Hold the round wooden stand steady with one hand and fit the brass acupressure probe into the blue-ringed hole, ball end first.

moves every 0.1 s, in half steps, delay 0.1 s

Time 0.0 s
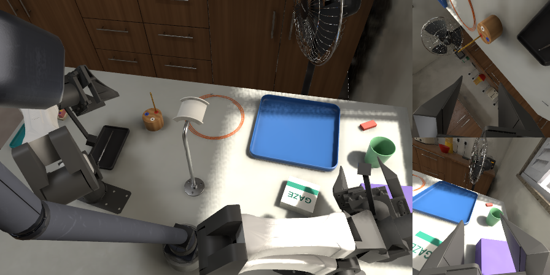C553 R578666353520538590587451501075 L427666412555543572425563521075

hold
R490496507498494493500 L501502501494498500500
R475492518497482483500 L504506501486498498500
R454486531496468472500 L507510504474494495500
R435484543496458460500 L509512505464492494500
R423484549499450452500 L509512508457490493500
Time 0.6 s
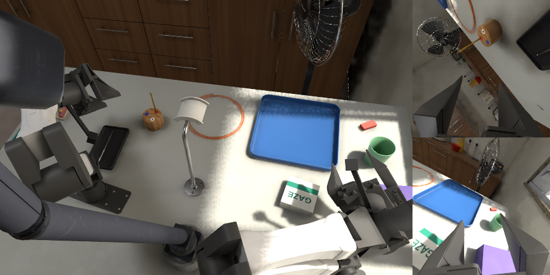C553 R572665357512538592579441515075 L428667412555549568426566512075

R421486549500448450500 L512514508456490494500
R421490549503448450500 L512516508455490493500
R418494549507448449500 L512514508455490493500
R418496549510448449500 L510514507455492493500
R416498550514448450500 L511514505455492496500
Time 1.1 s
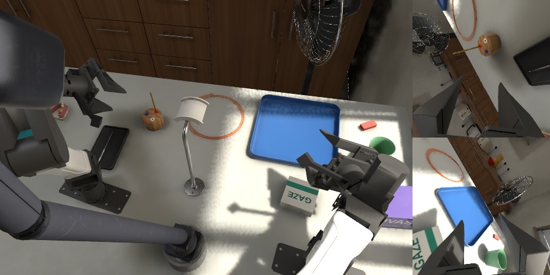C553 R552663368486537592536416540075 L430670414554567550431570481075

R416498550516448451500 L511516505455490496500
R415500549520448453500 L511516505453490494500
R414502548524448454500 L511514505455490493500
R415502546527448454500 L511514505456490494500
R416502548530448457500 L511514505456490494500
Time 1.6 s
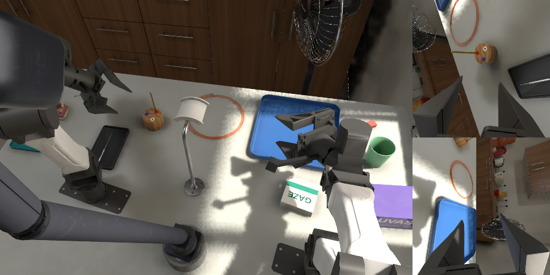C553 R532663379460535585483406531075 L433673415556579526437561452075

R416504548531450458500 L511514505455490493500
R414506550534450461500 L513514507455492493500
R414506550536450462500 L513514507456492494500
R414508550540452464500 L512512508455492496500
R412508549542450465500 L510512507455490496500
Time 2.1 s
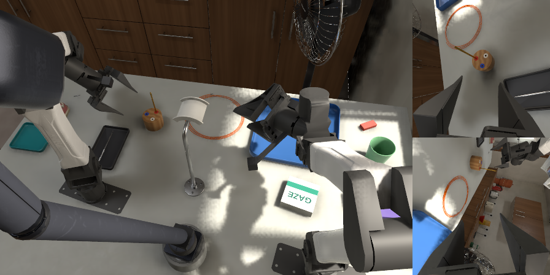C553 R512665390437531571447415491075 L436676416560580501444542429075

R411508548544450468500 L511512505455490496500
R409508546547450470500 L511512505456490494500
R413508545550450473500 L513510507455492493500
R413506545552450475500 L514510508455492493500
R415506543552450477500 L513508507462492494500
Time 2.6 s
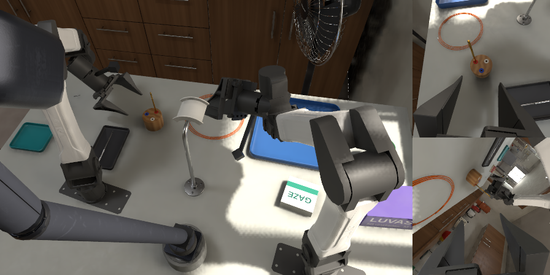C553 R492667400419527552443443441075 L439679417564573476451515414075

R413504545553452479500 L510506504469494495500
R413504542555452483500 L506504503480496498500
R413500542555452486500
R423500537549458489500
R441502530538468492500
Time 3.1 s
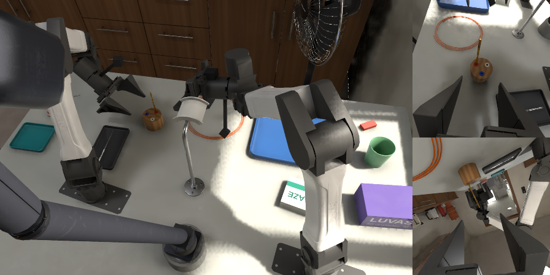C553 R472667411407522528468485406075 L441680418567566466455500411075

R464504518525478496500
R482502508
hold
hold
R500502500500500500491
R494508503 L508506497499502499500
